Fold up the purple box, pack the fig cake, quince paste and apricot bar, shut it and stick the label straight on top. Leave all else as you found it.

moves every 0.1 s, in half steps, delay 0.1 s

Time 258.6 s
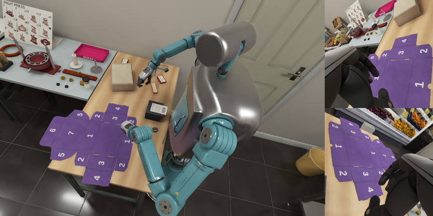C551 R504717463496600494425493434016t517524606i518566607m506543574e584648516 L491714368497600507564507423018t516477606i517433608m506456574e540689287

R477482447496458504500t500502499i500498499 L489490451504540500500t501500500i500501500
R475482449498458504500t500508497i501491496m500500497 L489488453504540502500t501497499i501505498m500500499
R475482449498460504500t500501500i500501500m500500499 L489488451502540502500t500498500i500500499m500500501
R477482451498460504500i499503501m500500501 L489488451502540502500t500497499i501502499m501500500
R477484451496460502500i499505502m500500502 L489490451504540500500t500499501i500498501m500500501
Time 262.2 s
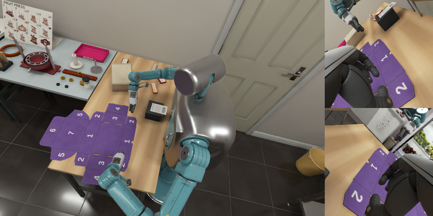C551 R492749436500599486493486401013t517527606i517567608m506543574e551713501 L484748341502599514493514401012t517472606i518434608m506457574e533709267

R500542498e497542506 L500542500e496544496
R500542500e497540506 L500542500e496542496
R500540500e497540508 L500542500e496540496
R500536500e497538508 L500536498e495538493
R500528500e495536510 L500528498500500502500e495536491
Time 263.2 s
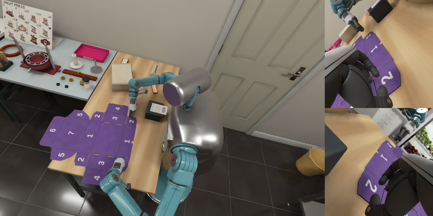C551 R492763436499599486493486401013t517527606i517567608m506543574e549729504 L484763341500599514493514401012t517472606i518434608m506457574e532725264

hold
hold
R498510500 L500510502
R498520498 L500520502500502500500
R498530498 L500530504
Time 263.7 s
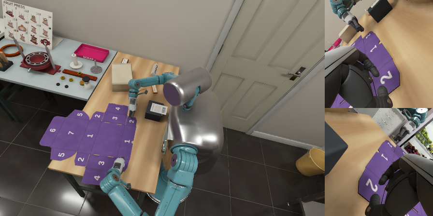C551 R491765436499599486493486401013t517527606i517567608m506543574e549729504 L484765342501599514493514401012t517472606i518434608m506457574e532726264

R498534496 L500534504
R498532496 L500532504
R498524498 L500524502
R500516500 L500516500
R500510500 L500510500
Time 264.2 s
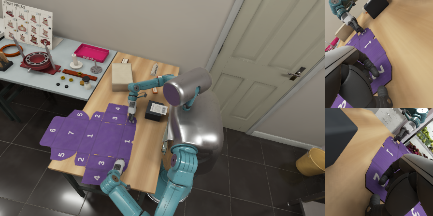C551 R491772435499599486493486401012t517528606i517567608m506543574e550732502 L484771342501599514492514401012t517472606i518434608m506457574e533729266

R500508500 Lt500501501
hold
Lt500501502i499500500
Rt500499502
hold
Rt500498502e497490508 Lt500502502
Re490472519
Rt500498502e485458527 Lt500502503
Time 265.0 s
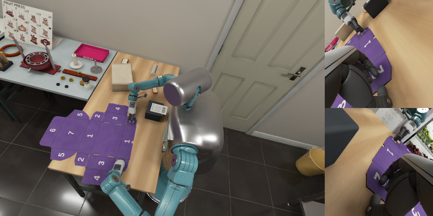C551 R491772435498599486493486401012t517528606i517567608m506543574e550731502 L484772342500599513492513401012t517472605i517434608m506457574e533729266

Re483454526
Re484456522
Re484458518
Re482460516 Lt500503503
Rt500498503e482464514
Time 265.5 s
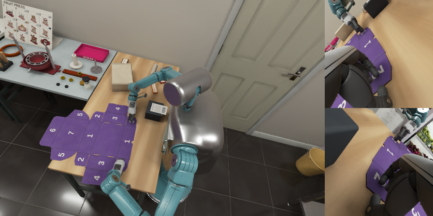C551 R491772435498599487493487401012t517528606i517567608m506543574e545720508 L484771342500599513492513401012t517472606i517434608m506457574e533729266

Re485468510
hold
hold
Rt500497502
hold
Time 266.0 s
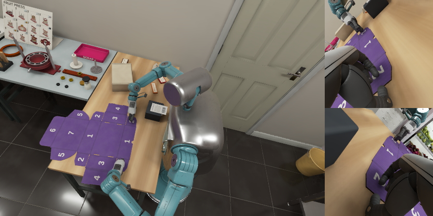C551 R491772435498599486493486401012t517528606i517567608m506543574e542713511 L484771342500599513492513401012t517472606i517434608m506457574e533729266

Lt500504503
hold
R500508498 L500510502
R501508494 L499508506
R499508488 L501508510
R500506484 L500506516t499503502
R500504484498500498500 L502506516t499501502
R499500488 L503502512t499500501
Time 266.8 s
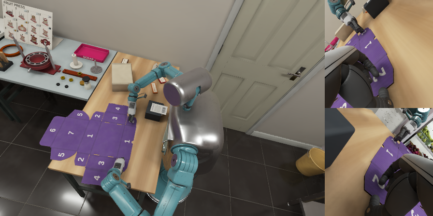C551 R491771433498599487493487401015t517525607i517567608m506543574e542714510 L484771344500599513492513401016t518476608i517434608m506457574e532729267

R501494488t500501501 L503494510
R501484490t500502500 L501484510t499497499
R501470486t500504498 L501470514t500495498
R500458482t500506497 L502458518t500493497
R499454472t500508496 L503454528t500492496
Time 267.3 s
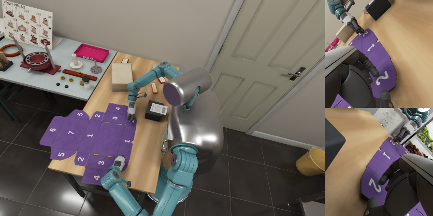C551 R491767432499599487492487401019t518521610i517567608m506543574e541713510 L484767346501599513493513401020t517480610i517434608m506457574e530729267

R498452460t500510495 L506454539t500490495
R497458447t499511494e465500486 L507460551t499488494
R498470439t499512495 L506472559t500487495
R497486437t500511497 L505486563t501489497
R497496437 L505496563
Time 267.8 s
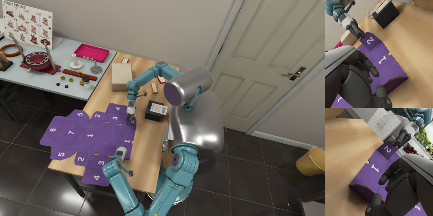C551 R490755421499599486492486401010t517530602i517567608m506543574e534711508 L485755356500599513492513401010t516470602i517434608m506457574e523729271

R496506439t500502502 L505504563502500498500t501499502
R496512441494500499500t500498503 L506512559506500497500t501502504
R497522447486502495500t500495504 L504522553513500493500t501505504
R497532453479502490500t500494504 L503530547519498488500t500506504
R496536461473502485500t500494503 L502536538524498480500t500505503
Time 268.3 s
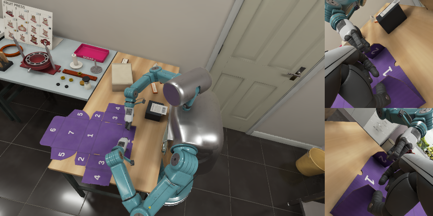C551 R489758406502598480491480402008t517532604i517567608m506543574e526718500 L486758371504598519493520402008t518468605i517434608m506457574e518736282

R495538469470502481500t501495503 L501540530525498476500t500504502
R496540477474502481500t501496502 L500540522523498476500t500504501
R496538483480502482500 L498538518518496480500t500503501
R497528488487502487500t500498501 L499528512512498485500
R499516494495502493500 L499516506
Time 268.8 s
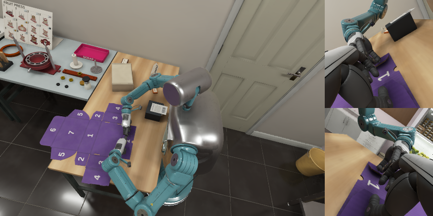C551 R488767399516590459485461409014t518526607i517567608m506543575e528729494 L487767378522590538501539408014t518474607i517434608m506457574e523743288

R502514496t499500500 L502514504
L502514504500500498500
Lt499499500
Rt499501500
Lt498499500
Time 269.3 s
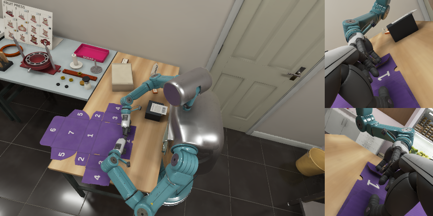C551 R488767399517590459484462409014t518526607i517567608m506543575e528729493 L487767378524590538502538408014t518474607i517434608m506457574e522744289

Rt498501500 L504512502
R502508500 L502508500502500502500
R504498504500500504500t498501500 L502498496502500504500t498499500
R505480513503498508500t498501500 L501480488499500508500t498499499
R504460523507498513500e501466528 L500460478495502514500
R505444529512498515500 L499444472490502519500t500499500
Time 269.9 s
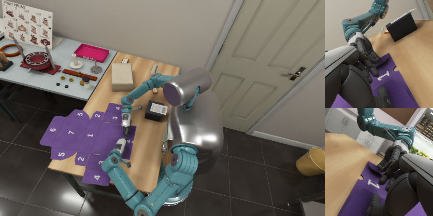C551 R488766400515591461485463408013t516527607i517567608m506543575e528728495 L487766377521591537501537407013t516473606i517434608m506457574e523743287

R503440532518498518500t501500500 L497440468486502521500
R496440538522498518500 L492440463480502520500t501500500
R485446545524498517500 L480444460478502520500
R462460556519498510500 L455458451482502514500
R439474566514500505500 L430474442487500507500
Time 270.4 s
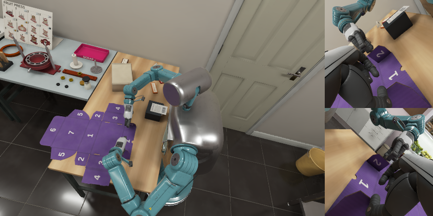C551 R487751410501597477492477403012t517528607i517567608m506543575e527716502 L484751368504597523493523403012t517472606i517434608m506457574e517734280

R424486570510500501500 L414486439490500501500
R418496570508500499500 L409496444492500501500
R413514561 L406512454
R408530551504500500500 L401528463
R403540542 L398540471498500500500
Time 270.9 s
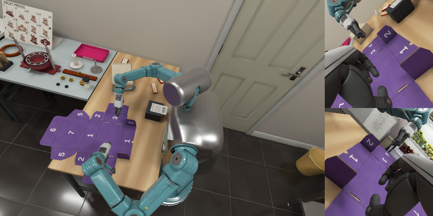C551 R468748428499599485492485401012t517528607i517567608m506543575e523711501 L463748353501599515493515401012t517472606i517434608m506457574e509726280

R403544538e449504452 L398546477
R404552534 L400552479
R409556529 L407558484
R421562520 L420562492
R440560512 L438560497
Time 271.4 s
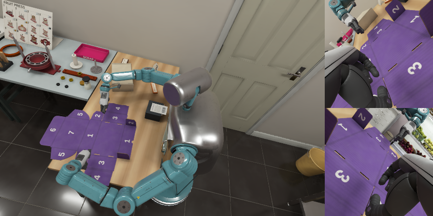C551 R443760438500599486492486401012t517528607i517567608m506543575e509713487 L437760346502599515492515401012t517472606i517434608m506457574e497723294

R465550504 L464550502
R484536498 L483536504
R496522498 L496522504
R500514500500500500500 L498512502
L500508500
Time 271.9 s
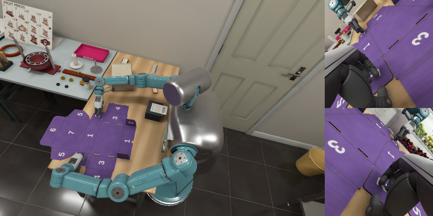C551 R435771439499599486492486401012t517528607i517567608m506543575e502715475 L428771347501599514492514401012t517472606i517434608m506457574e490720305

hold
hold
R498504496 L502504504t501501501
R499504490t501499501 L501504510
R499504486 L501504514
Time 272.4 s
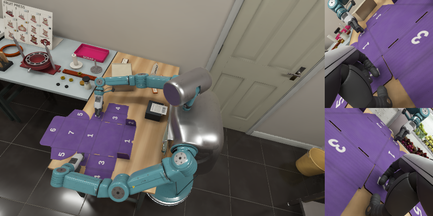C551 R435772439499599486492486401012t517528606i517567608m506543575e502715474 L428772347501599514493514401012t517472606i517434608m506457574e491720305

R501504486 L502504518t500501501
R501498488 L502502518t500500501
R501492488 L502500518
R499482486 L502492516
R498468482t499503498 L502482516502502500500t499497499
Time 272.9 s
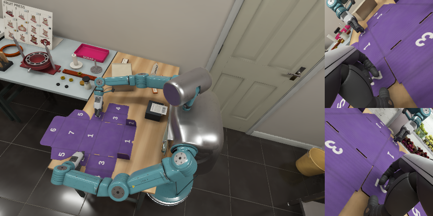C551 R435771438499599487492487401016t519524609i517567608m506543575e502715475 L428771349501599513493513401016t518476608i517434608m506457574e490720306

R499456476t498504496 L502466518t499495498
R499450468t498506495 L503454524t499494496
R499452456e494482503 L504452537t499492495
R498460445t498507496 L503456547t499490494
R497474437t499507497 L504464557t499490495
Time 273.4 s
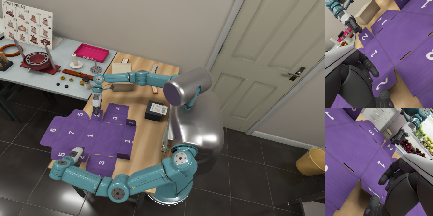C551 R434758432499599487492487401015t517525605i517567608m506543575e502711477 L428760352500599513493513401018t518478608i517434608m506457574e490719304

R495488435 L505474563t499490496
R495500437 L505486565t500492498
R496508439498500500500 L505494563
R496514441492500501500t501498503 L506502561504500498500t501499501
R498520445486500501500t501498503 L506512559508500499500t501501501
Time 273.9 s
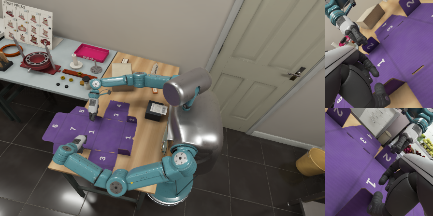C551 R433756416499599485492485401009t517531603i517567608m506543575e498710471 L429755368501599514492514401007t516467602i517434608m506457574e488718310

R497532453478500502500t501497504 L504524553514500499500t501505503
R496540461472502503500t500497503 L503532545522500498500t500505503
R497544472472502503500 L502540536528500497500t500504503
R498544478476500501500t500498501 L501544528528500497500
R500534484484500502500t500498501 L502540520522500498500t500501501
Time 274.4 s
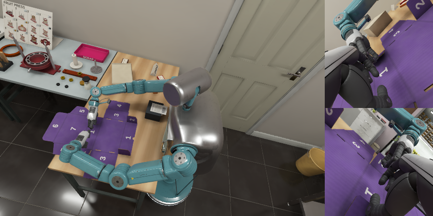C551 R432765405497594465492465407012t517528607i517567608m506543575e499718463 L431763381503595531492531405012t517472606i517434608m506457574e489722318

R499522490492500501500 L503534514516500500500t500501500
L499522508
R502516502
R503502510502500498500t500498500 L496500496
R504484519504500498500 L497490490496500500500
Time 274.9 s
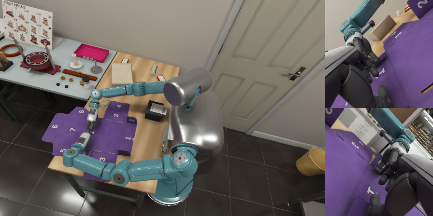C551 R432766404497592461493461408011t517529607i517567608m506543575e499720459 L431768384503591540493540409012t518472606i517434608m506457574e490724322

R503460526508500499500e502480538 L498468482494500501500
R503440530512500499500e499466544 L499448476490500501500
R506434535518500498500 L499440470484500500500e492480461
R510438543524500499500t500501499 L498438464480500502500e490472459
R518446560524498499500 L503438452478500502500
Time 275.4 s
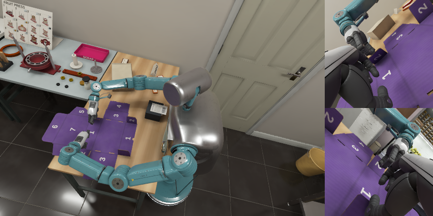C551 R433755412498596472492472404014t517526607i517567608m506543575e499714469 L430757377503595531492531405013t517473606i517434608m506457574e490722316

R530458576520498498500 L510442439478500502500
R543484589514500497500 L520464422480500500500
R551504592508500499500 L528484406486500501500
R559522593 L537506399492500499500
R563532589 L543522400496500500500
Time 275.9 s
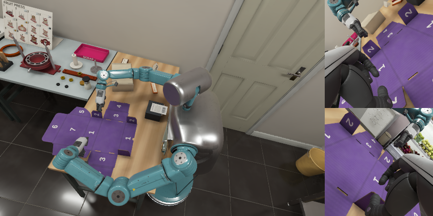C551 R443749434498599486492486401013t517527606i517567608m506543575e506709486 L435747357501599515492515401013t517473606i517434608m506457574e491718301

R561540587e568508565 L547534400
R559548585 L548540403
R558556577 L548548409
R553564566 L545556416
R541562549 L540562430
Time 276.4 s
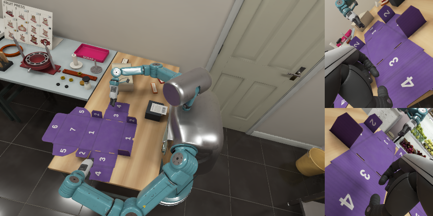C551 R459761455499599486493486401013t517527606i517567608m506543575e524712502 L447758332501599514492514401013t517473606i517434608m506457574e506724282

R527554531 L532564445
R513540513 L521554468
R504526502 L509538487
R498514498 L502524496e502500498
L500514500
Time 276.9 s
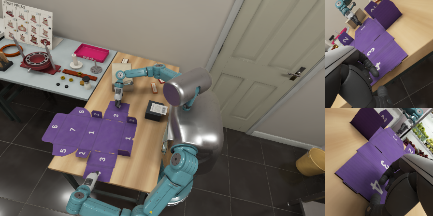C551 R464771461498599486493486401012t517528605i517567608m506543575e531715505 L453771322501599514492514401013t517473606i517434608m506457574e515728275

Rt500499502 L498506502
R500508498 L500502502
Rt500498503
Rt500498503
hold
R500506498t500497503 L500498500
R500498498t500497503 L500490500
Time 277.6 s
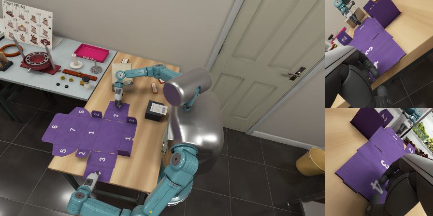C551 R464771461498599486493486401012t517528605i517567608m506543575e531715504 L453772322501599514492514401012t517473606i517434607m506457574e515727275

R500490500t500497503 L498482500
R500486500 L498480502
R500484500t499500500 L500484502
Rt500501498 L500492500
hold
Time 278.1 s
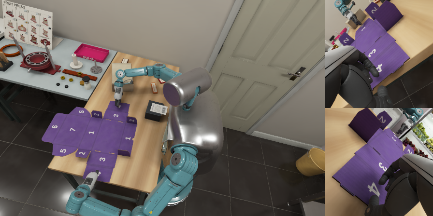C551 R464768461499599486493486401014t517526608i517567608m506543575e531715505 L453768322501599514492514401013t517473606i517434608m506457574e515726274

Rt500501499
hold
R500500502 L500500502
R503500510500502500500 L499500510
R504500521 L500502518500502500500
R505506525 L500506522
R506512521 L500512522
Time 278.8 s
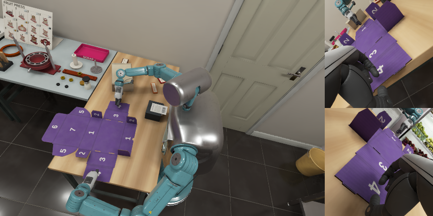C551 R464768463499599486492486401013t517527607i517567608m506543575e532714506 L453768324501599514492514401013t517473606i517434608m506457574e515727275

R505516513 L501518514
R502516504 L501518506
R500514498 L500512502
R500510498 L500508500
L500504500
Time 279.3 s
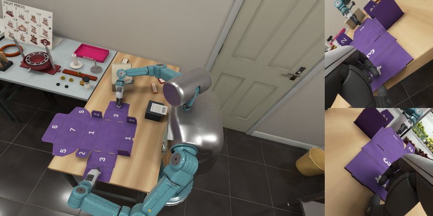C551 R465771466499599486492486401013t517527606i517567608m506543575e532715506 L453771327501599514491514401013t517473606i517434608m506457574e514728277

hold
hold
R498506496t501500501 L500502504
R499506490e496496500 L501502508
R500506484 L501502514
R500504482 L502500518i500499501
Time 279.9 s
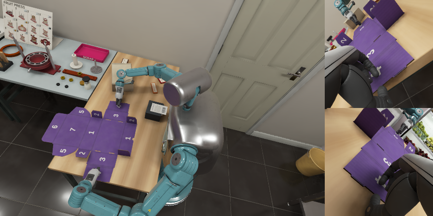C551 R465772465499599486492486401013t517527606i517567608m506543575e532715506 L454772328501599514492514401012t517473606i517434607m506457574e514729277

R500504484 L500500516
R499500486 L501498512
R499494486 L501492512
R499484486 L501484512t500498499
R500472484498500500500t500504499 L501472514t500497498
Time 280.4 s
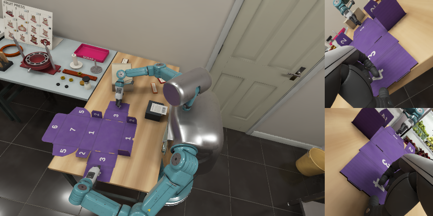C551 R465771463499599487491487401016t518524609i517567608m506543575e532714506 L454771330501599513492513401016t518475608i517433608m506457574e514729278

R498460480t499505497 L502462516t500496498
R499456472t499507496 L503456524t499494497
R498456464t499508495 L503456532t499493497
R497460455t499509495 L504460541t499493497
R497468449t499510495 L503468547t500492497
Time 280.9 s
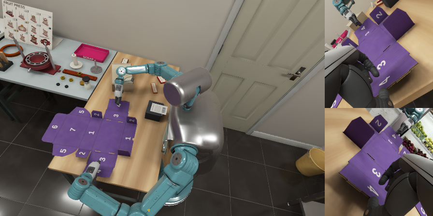C551 R465760459498599487491487401017t518523607i517567608m506543575e532711507 L454760334501599513492513401016t517476607i517433608m506457574e512727277

R495480449t499510496 L505478547t500492497
R496492459 L504488541
R497504486t500505500 L502500518
R501510514t501499502 L499504492t500497500
R505520533t501495504 L497516470t500501502
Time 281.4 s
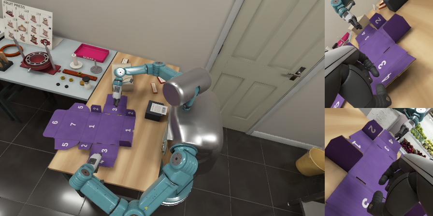C551 R464756452499599486491486401007t517533603i517567608m506543575e529711506 L455756341501599513492514401009t517468604i517433608m506457574e509727280

R504526541 L496526459t500504503
R502520540t500496502 L496524457t500505502
R502506536 L496510463
R503482528 L497486470
R502460520e505476511 L498464478
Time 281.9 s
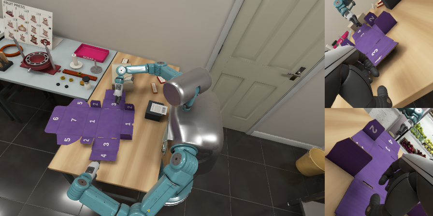C551 R465760461499599486491486401013t517527606i517567608m506543575e532711507 L454760332501599514492514401013t517472606i517433608m506457574e512726277

R501454510 L499454488
R502462504 L498458496
R500480500 L500476498
L500492500
hold
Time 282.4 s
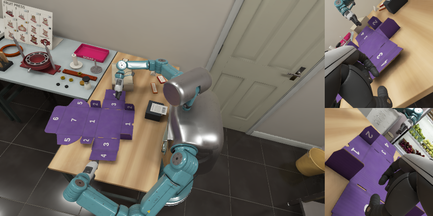C551 R465751463499599486491486401013t517527606i517567608m506543575e533707509 L454751329501599514492514401013t517473606i517433608m506457574e511722275

R500500500
L500500500
R509498493502498500500 L505500509
R526496483504496500500 L513498526
R550494469506492499500 L527498553498498500500
R571492455508488499500 L540498579496496500500
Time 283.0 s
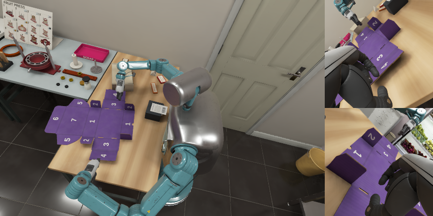C551 R469751461499599488493488401013t517527606i517567608m506543575e534706510 L455751333501599513492513401013t517473606i517433608m506457574e512723275

R577490452510488499500 L548498596496496500500
R565492459508490499500 L552496602496496500500
R541494474504494498500 L552494602496494502500
R517498488 L552494602498494502500
R504500496 L554496602498496500500
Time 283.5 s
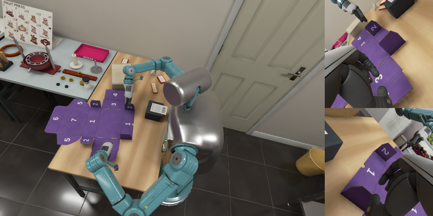C551 R484749451500600495502495400013t517527606i517567608m506543575e541704513 L468750358500600509496509400013t517473606i517433608m506457574e510728281

L553496604498496500500
R500500500 L552496602496494500500
L552496600496494500500
L545496587498496500500
L533496566500498500500
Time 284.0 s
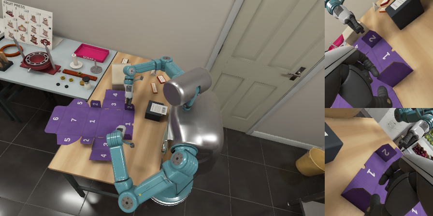C551 R484749451501600494502494400013t517527606i517567608m506543575e541704513 L482749385500600505501505400013t517473606i517433608m506457574e503733297

L518498538500498500500
L508500515
hold
hold
hold
R500506500 L500506500
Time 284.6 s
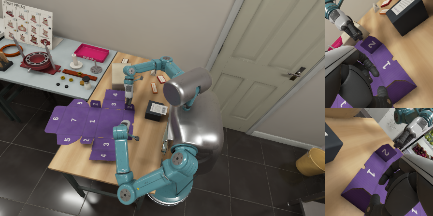C551 R484749451500600494502494400013t517527606i517567608m506543575e541704513 L486748392500600505502505400013t517473606i517433608m506457574e501735305

R500514500 L500514500
R500526500 L500526500
R500534502 L500534500
R500538502 L500540500
R500538500 L500538500
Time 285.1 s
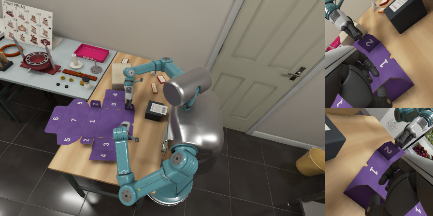C551 R484753451501600494502494400013t517527606i517567608m506543575e541705513 L486753392500600505502505400013t517473606i517433608m506457574e503736304

R500530498e496504498 L500530500
R500520500 L500520500
hold
R500502500 L500502500
hold
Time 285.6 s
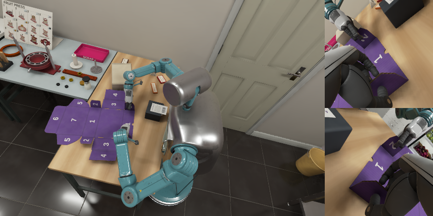C551 R484760451501600494502494400013t517527606i517567608m506543574e541707513 L486760392500600505502505400013t517473606i517433608m506457574e506739303

hold
Rt500505500i500495500 Lt501495500i501505500
R500500500
Ri500495500 Li500506500
Ri500495500 Lt500498500i500506500
Ri500495500 Li500506500
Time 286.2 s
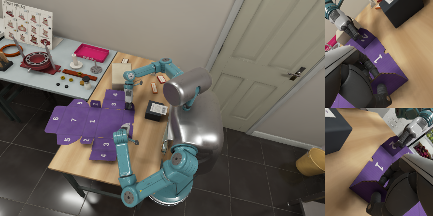C551 R484760451501600494502494400006t517532606i518562608m506543574e541707512 L486760392500600505502505400006t518468606i518439608m506457574e506739303

Rt500496500i501495500 Lt500504500i501506500
Ri501495500 Li501506500
Rt500497500i501495500 Li501506499
Ri500495500 Lt500497499i500501498
Rt500502500i500499499 Lt500494498i500502497m500500498
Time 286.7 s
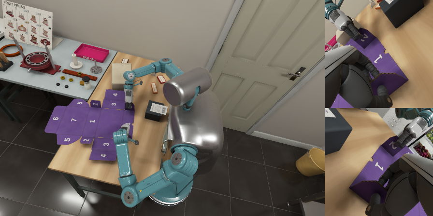C551 R484760451501600494502494400005t517528606i519554608m506543574e541707512 L486760392500600505502505400005t518471606i519447608m506457574e506739303

Rt500505499i500498498m500500498 Lt500496500i500502500m501500500
Rt500504500i500498500m500501500 Lt500497501i500502501m500500501
Rt500505500m500500501 Lt500499500i500499500m500500501
Rt500501499i500499500m500500501 Lt500498498i500501498m500500498
Rt501503498i501498498m500500498 Lt500496497i500503497m500500497
Rt501504497i501497497m500500497 Lm500500497
